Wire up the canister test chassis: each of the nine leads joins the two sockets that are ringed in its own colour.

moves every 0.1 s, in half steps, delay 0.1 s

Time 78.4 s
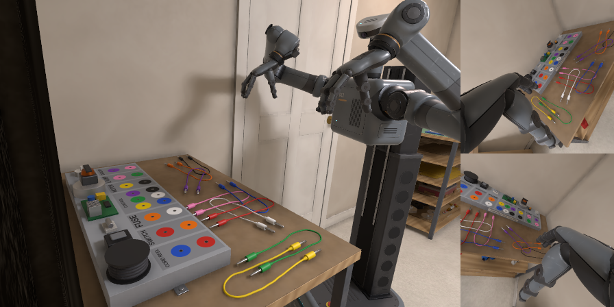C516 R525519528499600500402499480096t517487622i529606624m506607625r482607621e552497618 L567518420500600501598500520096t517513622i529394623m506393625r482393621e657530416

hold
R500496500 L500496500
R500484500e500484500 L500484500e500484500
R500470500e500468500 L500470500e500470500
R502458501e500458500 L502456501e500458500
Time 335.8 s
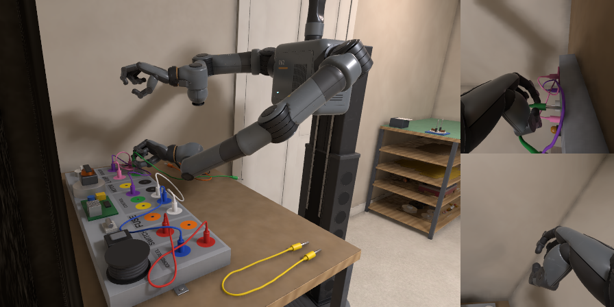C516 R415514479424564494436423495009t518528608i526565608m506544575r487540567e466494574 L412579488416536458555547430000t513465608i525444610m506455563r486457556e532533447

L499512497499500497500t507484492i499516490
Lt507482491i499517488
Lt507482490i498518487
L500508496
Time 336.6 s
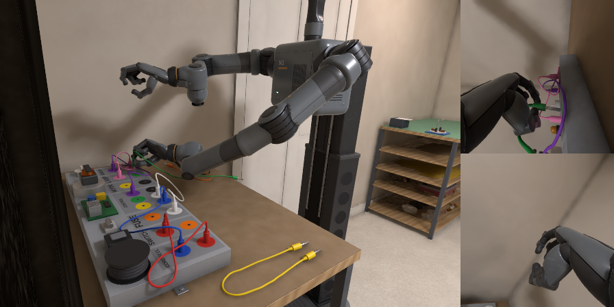C516 R415515479424564494436424495009t518528608i526565608m506544575r487540567e466494574 L412578487417537458555546430000t512464607i525445610m506455563r486457556e532533445

L502474501t506490496i499511494m500500499r500499499
Lt506492496i499510494
Lt506491496i499510494
hold
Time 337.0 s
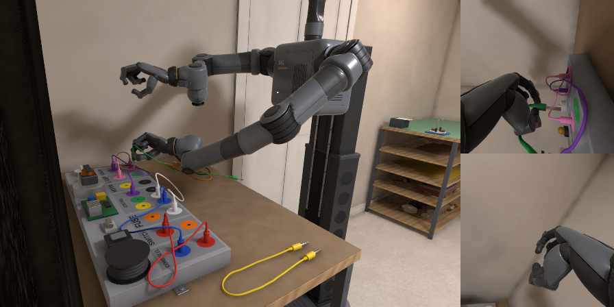C516 R415514479424564494436423495009t518528608i526565608m506544575r487540567e466494574 L412573488417537458555546430000t513465608i525445610m506455563r486457556e533533443

hold
hold
L504510500502500501500
L509520501503500502500
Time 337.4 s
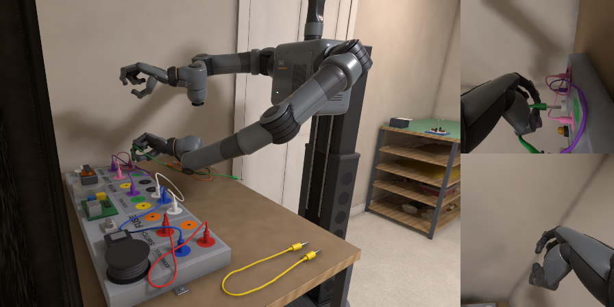C516 R415514479424564494436423495009t518528608i526565608m506544575r487540567e466494574 L412573487417537458555546430000t514465608i525445610m506455563r486457556e533533443

L512524500503500502500
L509520501
L504514500502500501500
L502510501
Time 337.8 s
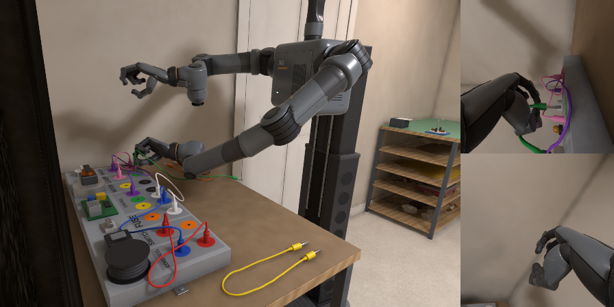C516 R415514479424564494436424495009t518528608i526565608m506544575r487540567e466494574 L414577487416537459555548431000t514465608i525445610m506455563r486457556e534534444

L500510500
L500510500
L502510501
L502514501t505488495i499512493m500500501r500501501
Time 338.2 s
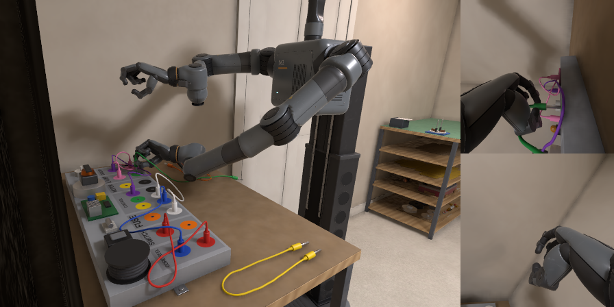C516 R415514479424564494436423495009t518528608i526565608m506544575r487540567e466494574 L414579488416536459554549432000t514465608i525445610m506455563r486457556e534535445

Lt505486494i499513492
L499512497t506485492i499515490
Lt506486493i499514491
Lt505490496i499510494m500500499r500499499
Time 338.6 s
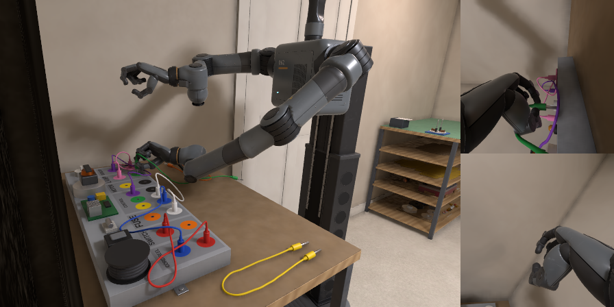C516 R415514479424564494436423495009t518528608i526565608m506544575r487540567e466494574 L414581488416537459554549432000t513465608i525445610m506455563r486457556e534535446

hold
hold
hold
hold
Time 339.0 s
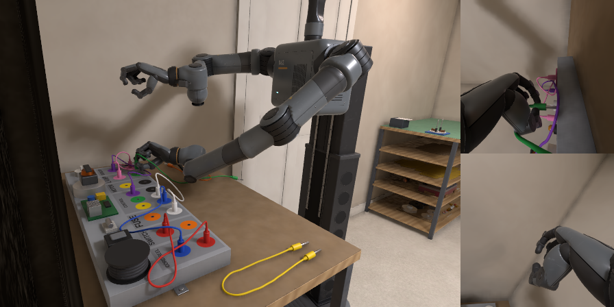C516 R415514479424564494436423495009t518528608i526565608m506544575r487540567e466494574 L414581488416536459554549432000t513465608i525445610m506455563r486457556e534535446

hold
hold
hold
L502500501498500499500
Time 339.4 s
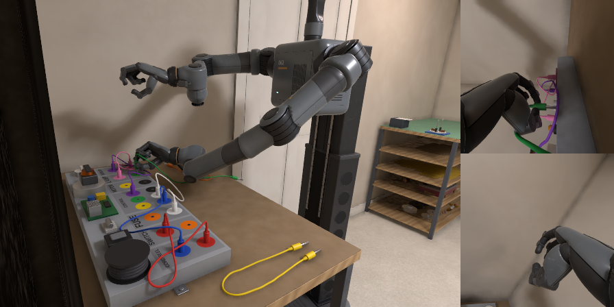C516 R415514479424564494436423495009t518528608i526565608m506544575r487540567e466494574 L414581488416537459554548432000t513465608i525445610m506455562r486456556e534535446

L502504501
L502508501498500499500
L502514501499500497500
L503516499506500490500e498496499
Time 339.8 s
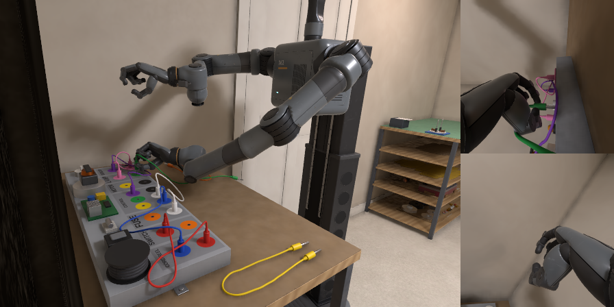C516 R415514479424564494436423495009t518528608i526565608m506544575r487540567e466494574 L414582488416537459555548431000t514465608i525445610m506455562r486456556e534535446

L501516498514498481500t505488495i499512493m500500501r500501501e502498492
L498512496517498476500t506487493i499514491
L498512499516498474500t506485492i499515490
L500516500509500485500t507483491i499517489
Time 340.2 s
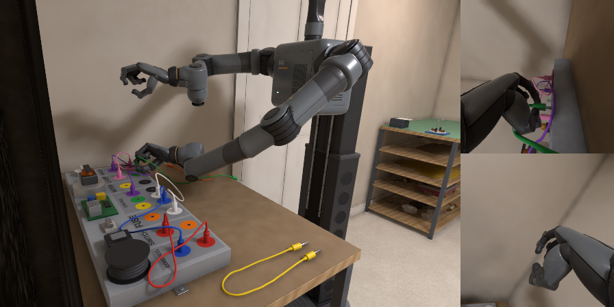C516 R415515479424564494436423495009t518528608i526565608m506544575r487540567e466494574 L414584488422549461561546435000t513465608i525444610m506455563r486457556e534535445

L503526499t507482490i498518487
L503536499t508482490i498519487
L504546498t509482490
L504554498500500496500
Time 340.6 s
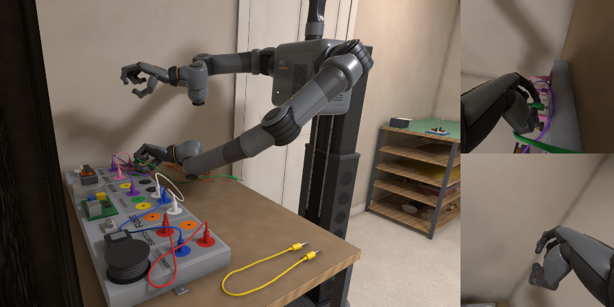C516 R415514479424564494436423495009t518528608i526565608m506544575r487540567e466494574 L414586488425555463563546437000t510462606i525444610m506455563r486457556e534535446

L501552498
L503546499
L501540498
L501518498
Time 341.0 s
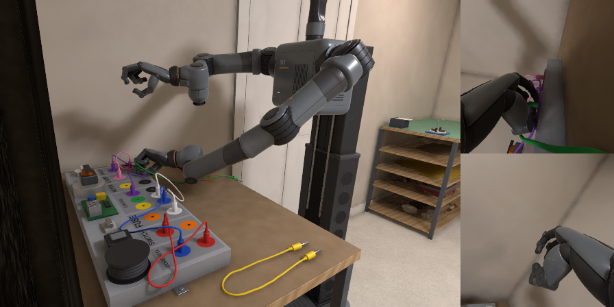C516 R416514479423564494436423495009t518528608i526565608m506544575r487540567e466494573 L414590488425554463563546438000t509461605i525444610m506455563r486457557e533535449

L501502498
L501498498
L501498498
L501498498
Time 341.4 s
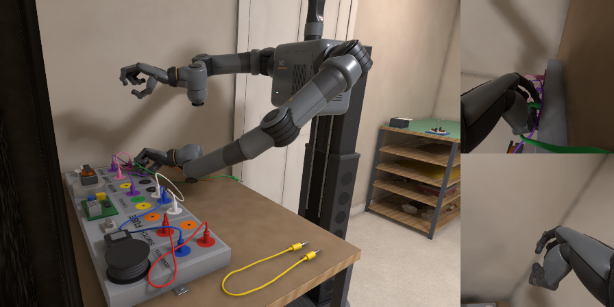C516 R414515479424564494436424495009t518528608i526565608m506544575r487540567e466494574 L414589488426556464564545438000t509461606i525444610m506455563r486457556e534536447

hold
Li498520486
Lt510485492i499519487
Lt510484491i498520486
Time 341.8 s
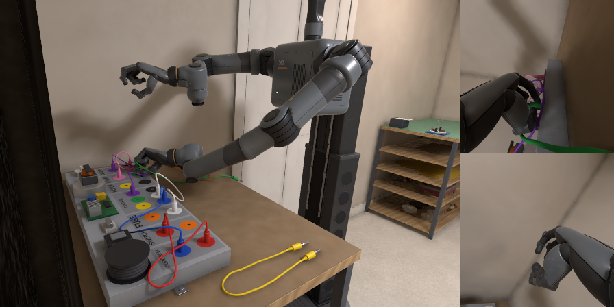C516 R415514479424564494436423495009t518528608i526565608m506544575r487540567e466494574 L414589488425556464564545437000t510462606i525444611m506455563r486458556e534536447

Lt510485492i499519487
L501498498t509488494i499515490m500500499
L501494498i499516490
Lt510486493i499517488
L501494498t510484491i499519486
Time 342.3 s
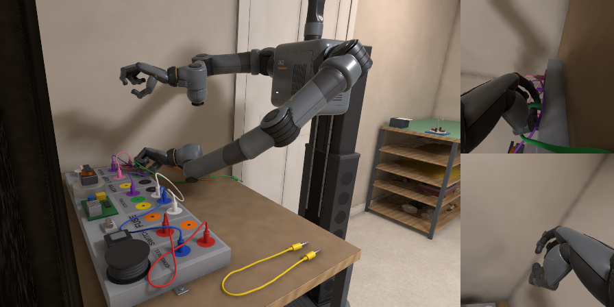C516 R414514479424564494436424495009t518528608i526565608m506544575r487540567e466494574 L414589488426556463564544437000t510462607i525444611m506455563r486458556e534536446

Lt510482490i499520485m500500501
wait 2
L501496498t510484491i499518487m500500501r500500501
L501498498t508494496i500508493m500501505r500501504
Lt505505499i500496497m500502508r500501505
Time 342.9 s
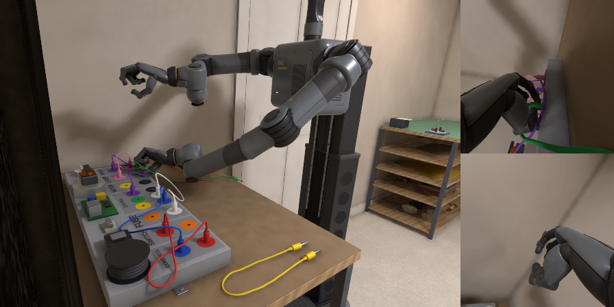C516 R414515479424564494436424495009t518528608i526565608m506544575r487540567e466494574 L414589488426556463564544437000t510462607i525444611m506455563r486458556e534536446

L501496498t505509500i501492498m500500506r500503507
L501484498t506509501i501491499m500500506r500502508
L500476500t505508501i501493500m500500505r500500508
L500474500t503504501i500498500r500499505
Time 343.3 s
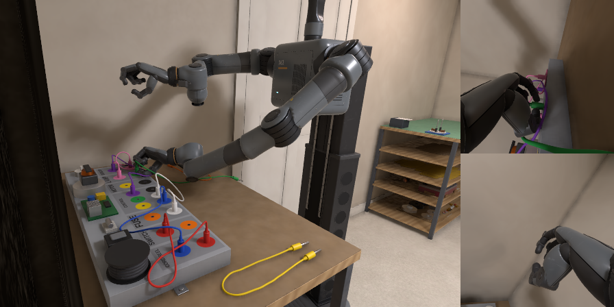C516 R415514479424564494436423495009t518528608i526565608m506544575r487540567e466494573 L415588488426556463564544437006t515470607i525437609m506456571r487461564e535536446

L500478500t501500500r500499501
L500486500t499498500r500500499
L499492502r500500498
hold
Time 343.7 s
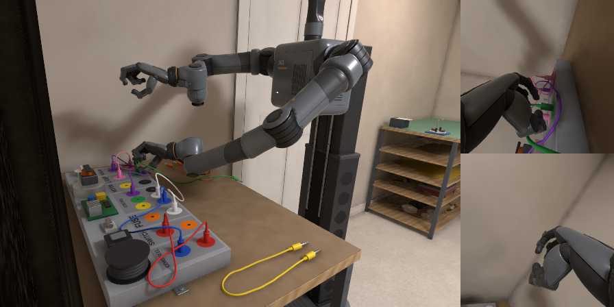C516 R415514479424564494436423495009t518528608i526565608m506544575r487540567e466494573 L414583487426556463564544437010t518473607i526435609m506457575r487460568e535536444

hold
hold
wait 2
L500502500
hold
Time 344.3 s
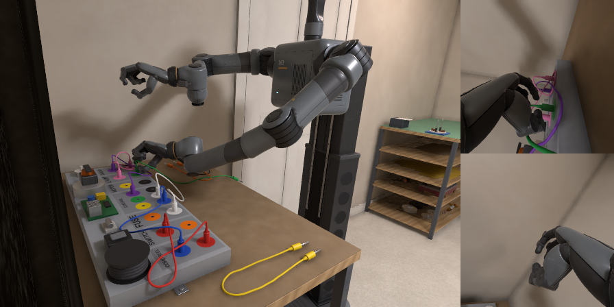C516 R415514479424564494436423495009t518528608i526565608m506544575r487540567e466494574 L414583488426556463564544437009t517472607i526435609m506457575r487460567e535536444

hold
hold
Le493488496
Le485476491
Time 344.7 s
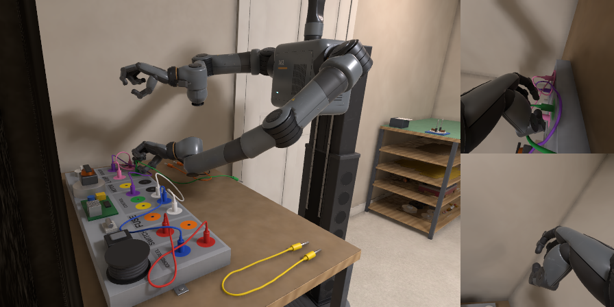C516 R415514479424564494436423495009t518528608i526565608m506544575r487540567e466494574 L414583488426556463564544437009t517472607i526435609m506457575r487460567e535536444

L500498500e479470489
Le477468491
L502498501e480468490
L512484507e492478483
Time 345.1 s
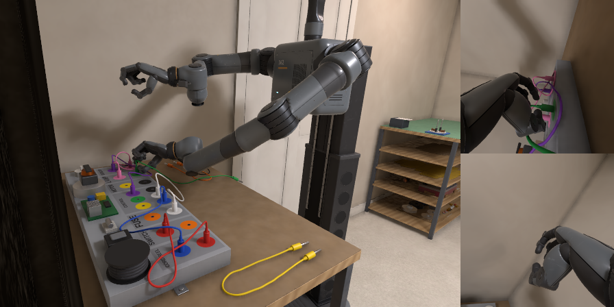C516 R415514479424564494436423495009t518528608i526565608m506544575r487540567e466494574 L414583488426556463564544437009t517472607i526435609m506457575r487460567e531530442

L526470516e505488473
L543460522505498496500e515492464
L557456526511494490500e520492460
L572460528515490483500e521492461
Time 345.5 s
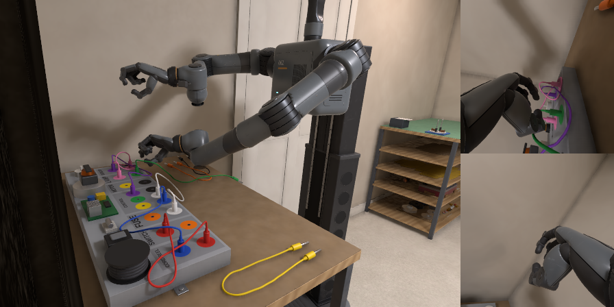C516 R415514479424564494436423495009t518528608i526565608m506544575r487540567e466494574 L421577491427559464566545439009t517471607i526435609m506457575r487460567e531526436

L583468530518488478500e522494464
L590478530520486475500e522500471
L593488529520486475500e523506479
L594492527520486475500e524510484
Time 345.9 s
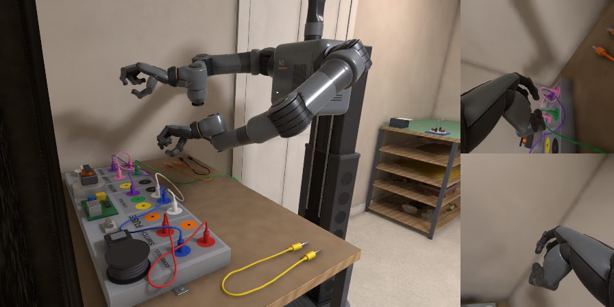C516 R415514479424564494436423495009t518528608i526565608m506544575r487540567e466494574 L440571497442574468578540451009t517471607i526435609m506457575r487460567e536525429

L594494527521484473500e523514489
L592496526521484473500e523518493
L594496527520486475500e524522496
L594496527520486475500e525522497
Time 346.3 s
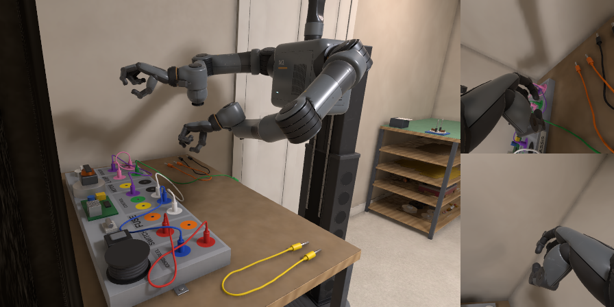C516 R415514479424564494436423495009t518528608i526565608m506544575r487540567e466494574 L461571503460588475589530465009t517471607i526435609m506457575r487460567e541528425

L594496527521484473500e523524500
L594496527521484473500e526528504
L594496527520484475500e529532506
L592494526522484476500e530532509
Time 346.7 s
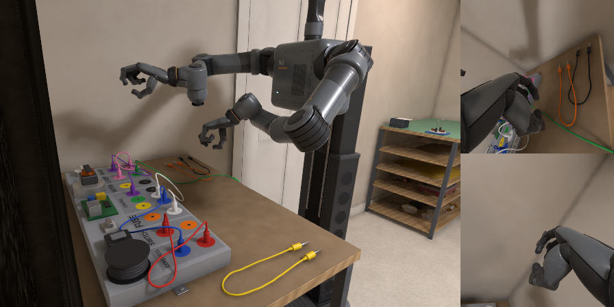C516 R415514479424564494436424495009t518528608i526565608m506544575r487540567e466494574 L482570509480597486596516478009t517471607i526435609m506457575r487460567e547533425

L588496526522486476500e530532509
L578498522518488478500e526528511
L567496520513490482500e521522511
L544496516506494490500e507508507
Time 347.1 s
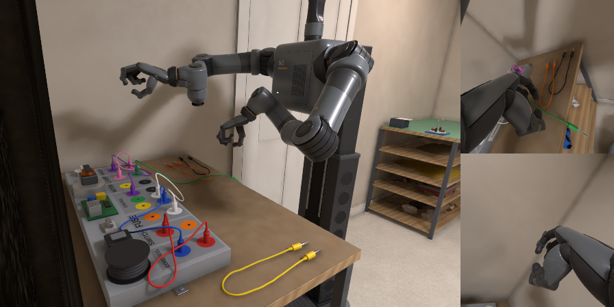C516 R415514479424564494436423495009t518528608i526565608m506544575r487540567e466494574 L501569514497600499599503489009t517471607i526435609m506457575r487460567e554539426

L523498509e496496500
L508500502e492494498
hold
L500500500
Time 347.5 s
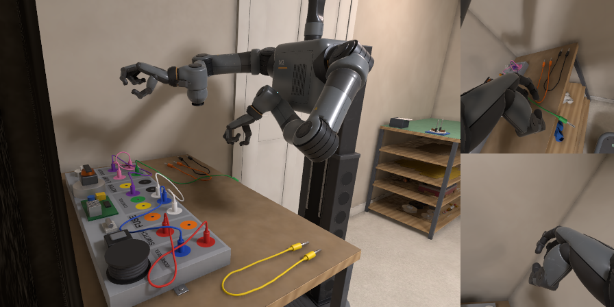C516 R415515479424564494436424495009t518528608i526565608m506544575r487540567e466494574 L506569515500600500600500491009t517471607i526435609m506457575r487460567e554540427

hold
L500502500500502500500
L498516499498514503500
L497530498494526506500
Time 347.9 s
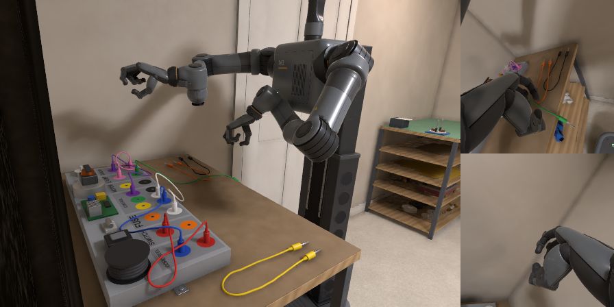C516 R415514479424564494436423495009t518528608i526565608m506544575r487540567e466494574 L506569515500600500599500489009t517471607i526435609m506457575r487460567e554540427

L496538500494530506500
L496540500494532506500
L498538499493532507500
L500538500495532509500
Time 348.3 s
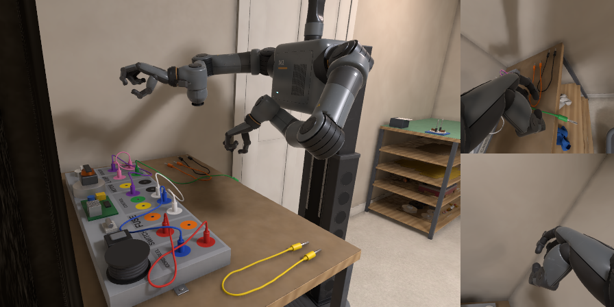C516 R415514479424564494436423495009t518528608i526565608m506544575r487540567e466494574 L505577515495600496594503467009t517471607i526435609m506457575r487460567e555536422

L500538500495532509500e503480480
L499538502495532509500e499480483
L499540502496532507500e499482486
L501538503498530508500e503486488
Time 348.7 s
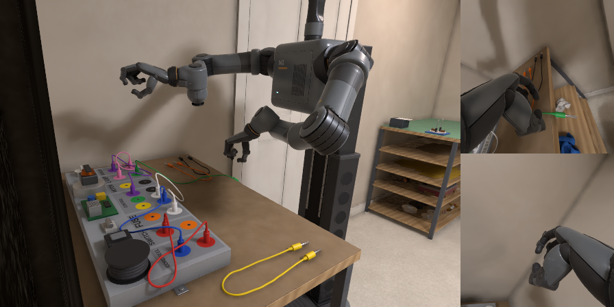C516 R415514479424564494436423495009t518528608i526565608m506544575r487540567e466494574 L504586515487599493583507445009t517471607i526435609m506457575r487460567e556532418

L502538501498528508500
L500540500499526506500
L502530501498516503500
L502514501
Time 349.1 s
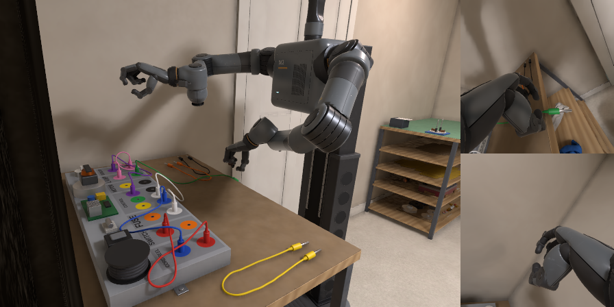C516 R415514479424564494436423495009t518528608i526565608m506544575r487540567e466494574 L504594515481598495570510430009t517471607i526435609m506457575r487460567e556530416

L503506502
L502502501
hold
hold
L500518500501498498500
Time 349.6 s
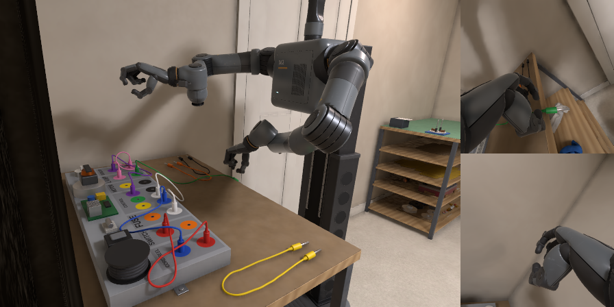C516 R415514479424564494436423495009t518528608i526565608m506544575r487540567e466494574 L504595515481598494570510429009t517471607i526435609m506457575r487460567e557531416

L498534499
L498538499
L498532499500498500500
L498528499
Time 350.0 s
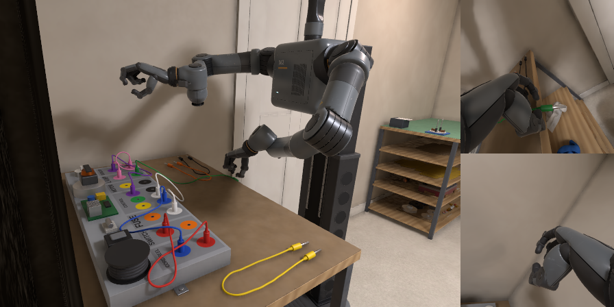C516 R415514479424564494436423495009t518528608i526565608m506544575r487540567e466494574 L504601515482598495571509430009t517471607i526435609m506457575r487460567e558533418

L498520499
L500512500
hold
hold
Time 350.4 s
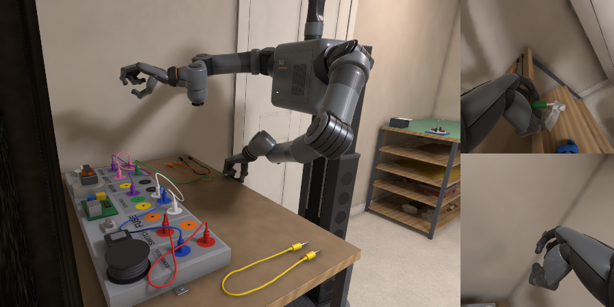C516 R415514479424564494436423495009t518528608i526565608m506544575r487540567e466494574 L504605515482598495571509430009t517471607i526435609m506457575r487460567e559536419

hold
Lt500497500i500505500
hold
Lt500497500
Lt500498500i500505500
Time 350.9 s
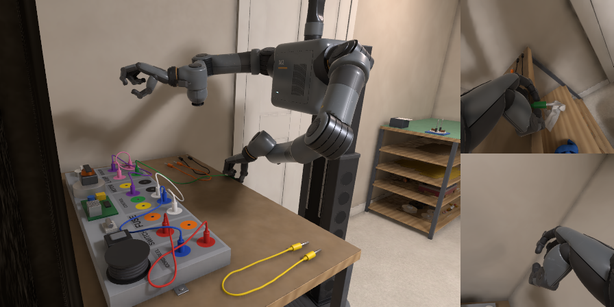C516 R415514479424564494436423495009t518528608i526565608m506544575r487540567e466494574 L504605515482598495571509430004t517469607i525440609m506457575r487460567e559536419

Lt500498500i500505500
Lt500497500i500502500
Lt501496498i500504497m500500498r500500499
Lt502489494i499510493m500500497r500500497
